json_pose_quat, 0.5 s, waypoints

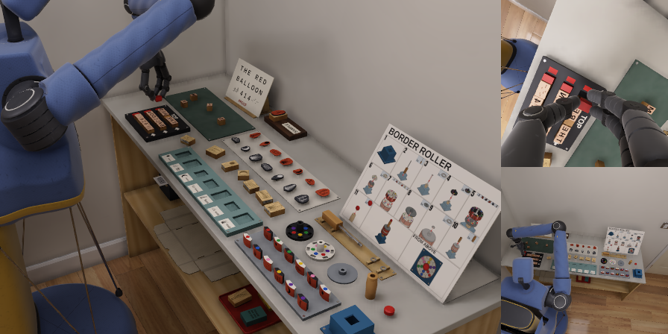R 487 381 83, 3 0 -100, 81 59 3, 13, tips 0 -19 177, 15 14 176, -15 20 178. Base. Camera 147 -1772 1065, 27 81 -52, 95 -32 0
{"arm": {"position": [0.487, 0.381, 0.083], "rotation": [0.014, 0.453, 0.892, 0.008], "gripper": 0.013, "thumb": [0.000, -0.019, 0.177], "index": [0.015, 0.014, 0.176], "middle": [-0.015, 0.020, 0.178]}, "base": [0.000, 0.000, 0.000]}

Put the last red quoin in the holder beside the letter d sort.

{"arm": {"position": [0.487, 0.382, 0.048], "rotation": [0.008, 0.445, 0.895, 0.020], "gripper": 0.000, "thumb": [0.000, -0.013, 0.174], "middle": [-0.015, 0.011, 0.174]}}
